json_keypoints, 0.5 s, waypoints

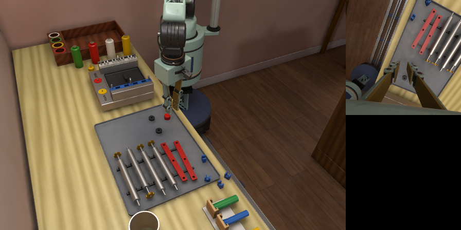R 769 -144 153, -2 -1 -100, 58 -81 -1, 28. Base. Camera 1701 -249 980, -73 8 -68, 11 99 0
{"arm": {"points": [771.6, -143.0, 272.5, 755.2, -124.0, 152.7, 783.2, -163.4, 152.4]}, "base": [0.0, 0.0, 0.000]}

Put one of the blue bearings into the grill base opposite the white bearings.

{"arm": {"points": [932.4, -44.3, 233.8, 928.6, -20.5, 113.8, 936.1, -68.3, 113.9]}, "base": [0.1, 0.1, 0.000]}
